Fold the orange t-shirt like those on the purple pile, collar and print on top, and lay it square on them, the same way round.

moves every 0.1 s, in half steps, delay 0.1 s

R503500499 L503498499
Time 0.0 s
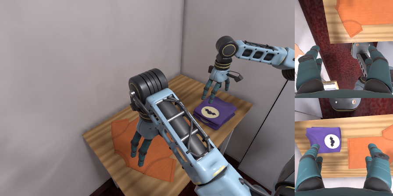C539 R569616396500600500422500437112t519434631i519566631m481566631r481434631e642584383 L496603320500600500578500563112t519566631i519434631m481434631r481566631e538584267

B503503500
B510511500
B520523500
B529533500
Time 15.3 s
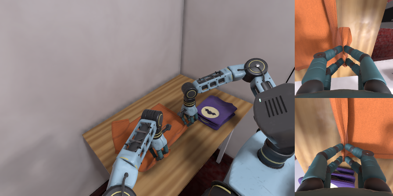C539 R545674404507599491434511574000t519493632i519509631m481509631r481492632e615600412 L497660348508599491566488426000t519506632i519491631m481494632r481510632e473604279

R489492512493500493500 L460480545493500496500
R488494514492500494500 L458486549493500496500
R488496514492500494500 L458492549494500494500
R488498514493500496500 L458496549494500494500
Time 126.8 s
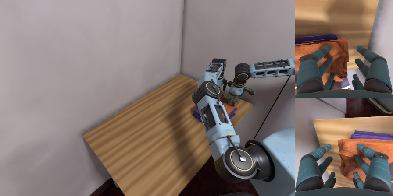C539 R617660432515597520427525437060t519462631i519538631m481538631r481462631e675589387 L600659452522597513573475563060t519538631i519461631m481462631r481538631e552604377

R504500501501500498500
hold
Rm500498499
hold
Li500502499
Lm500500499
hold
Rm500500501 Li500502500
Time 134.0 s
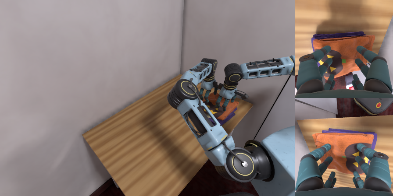C539 R594650412512598516426520436060t519462631i519538631m481539632r481462631e660585383 L577651432518598510574480564060t519538631i519461631m481462631r481538631e523590363

R488504485499500502500 L487506487497500501500
L494502491
R501500496
hold
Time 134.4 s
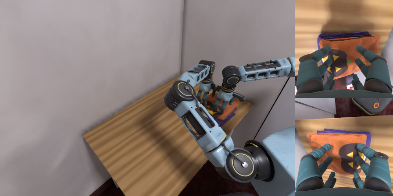C539 R591651410512598515426519436060t519462631i519538631m481539632r481462631e658585383 L574652430518598509574480565060t519538631i519461631m481462631r481538631e521591362

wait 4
R503498499 L503500499
hold
hold
hold
R503504499 L503502499
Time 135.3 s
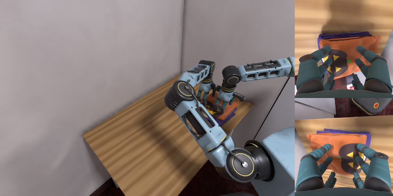C539 R592651410512598515426519436060t519462631i519538631m481539632r481462631e659585383 L574652430518598509574481565060t519538631i519461631m481462631r481538631e521591362

R503508499 L503506499
R504514498e497502501 L503514499502500501500
R504518498e497502501 L504518498
R504522498 L504522498
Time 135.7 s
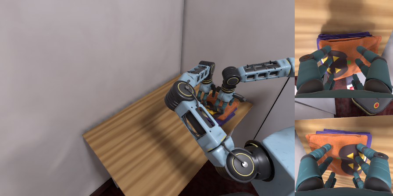C539 R592653410512598515426519436060t519462631i519538631m481539632r481462631e658585383 L574654430518598509574481565060t519538631i519461631m481462631r481538631e522591362

R504526498 L504524498
R504526498 L504524498499502502500
R503524499 L504522498
R503520499 L503518499
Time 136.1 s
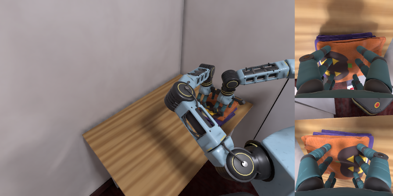C539 R592658410512598515426519436060t519462631i519538631m481539632r481462631e658587384 L575658430517598509574481564060t519538631i519462631m481462631r481538631e522593363

R503516499 L503514499502500501500
Rm500499499
hold
hold
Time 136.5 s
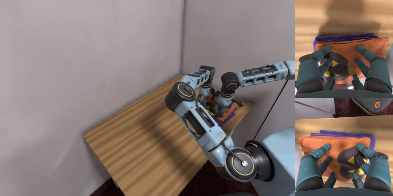C539 R592660410512598515426519436060t519462631i519538631m481538631r481462631e658588384 L575660430517598509574481564060t519538631i519462631m481462631r481538631e522593364

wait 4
L501502498
Rm500500501
R503502499 L501500498
R501502498 L501500498
R499502497
R498500496 L499500497
R497500493 L498500496
R497502493 L496502495
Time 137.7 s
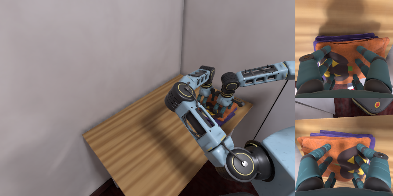C539 R592660410511598515426519436059t519462631i519537631m481538631r481462631e658588384 L575660430517598509574481564059t519538631i519462631m481462631r481538631e522593363

R496502492i500501500 L496502492
R493502493 L496502492m500500499
R491502492i500502500m500502500 L494500491
R491502492 L493500493
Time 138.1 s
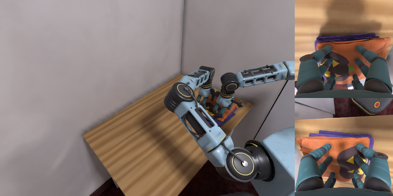C539 R591660409512598515426519436058t519462631i519537631m481536631r481462631e657588384 L574660429517598509574481564058t519538631i519464631m481463631r481538631e520593363

R492502490i500503500m500503499 L493502493i500497500m500499500
R494504491 L494502494
R494504491i500504500m500504500 L494502494i500496501m500498501
R494502491m500504500 L494502494
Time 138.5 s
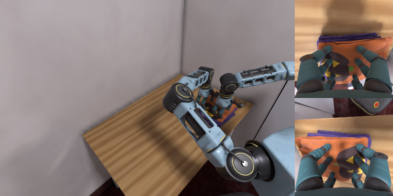C539 R590660408512598515426519436058t519462631i519536631m481536631r481462631e656588384 L573660429517598509574481564057t519538631i519464631m481463630r481538631e519593362

R493502493m500505500 Li500495501
R494502494i500505500 L496502495i500495500
Li500494500m500498500
hold
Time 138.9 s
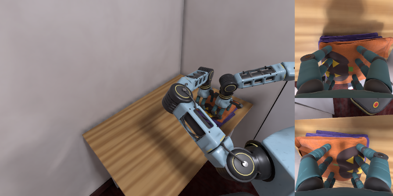C539 R589660408512598515426519436059t519462631i519537631m481538630r481462631e655588384 L572660428517598509574481564057t519538631i519464631m481463631r481538631e519593361

Ri500505501m500503501 Li500494500
Li500494500
Rm500502501 Li500494500m500498500
Li500494500
Rm500501500 Li500494500
hold
Rm500501500 Lm500498500
Rm500501500
hold
Ri500504500m500501500
Rm500500501
Rm500499500
hold
hold
hold
Ri500505500
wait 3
R498502496 L498502496
R496502495 L496502495m500498501
R496502492 L494502494
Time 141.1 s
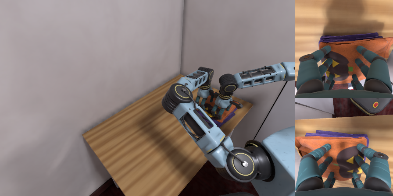C539 R589660407511598515426519436060t519462631i519538631m481538631r481462631e655588384 L572660428517598509574481564060t519538631i519462631m481462631r481538631e518593361

R496502492m500501500 L494502494
R494502491 L494502494
R493504493 L494502494
R493504493 L493502493m500497500
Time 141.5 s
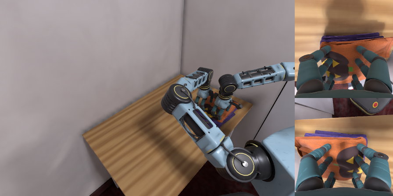C539 R588660407512598515426519436060t519462631i519539631m481538631r481462631e655588384 L571660427517598509574481564060t519538631i519461631m481462632r481538631e518593361

R493502493 L493502493
R494502491i500503500 L493504493m500497499
R494502491 L493502493i500497500
R494502491 L493502493
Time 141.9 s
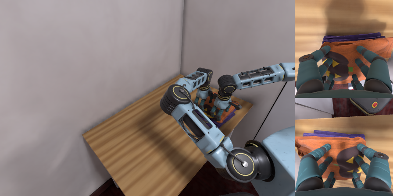C539 R587660406512598515426519436061t519462631i519539631m481538631r481462631e654589383 L570660426517598509574481564061t519538631i519460631m481462631r481538631e516593360

R494502494 L494502494
R494502494 L497502493i500498500
L497502493m500499500
Ri500501500
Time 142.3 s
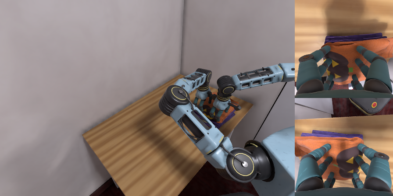C539 R586661405512598515426519436062t519462631i519540631m481538631r481462631e653589383 L569661425517598509574481564060t519538631i519461631m481460631r481538631e516594359

Ri500500499 Lm500500501
hold
Ri500499500 Lm500501500
hold
Ri500499501 Li500497501
R501500498
Ri500499500
Ri500498500 Li500497500
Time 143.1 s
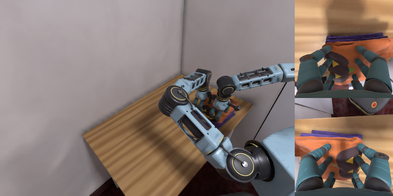C539 R586661405512598515426519436060t519462631i519538631m481538631r481462631e653589383 L569661425517598509574481564059t519538631i519462631m481462631r481538631e515594359

hold
hold
hold
Lm500501500
hold
Li500496500
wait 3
R503500499 L503500499
R504500501 L504500501
R506500502 L505500503
R508500503 L507498504
R508500503 L509498504
R508500503 L509500504
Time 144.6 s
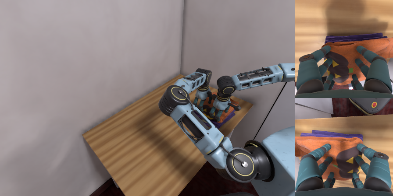C539 R586661405512598515426519436060t519462631i519538631m481539631r481462631e653589383 L569661426517598509574481564061t519538631i519460631m481462631r481538631e516594360

R508500503 L509500504
R508498506 L508498506i500500499m500501501
R508498506i500498501m500499500 L508498506i500502500
R510500507 L510498507i500503500
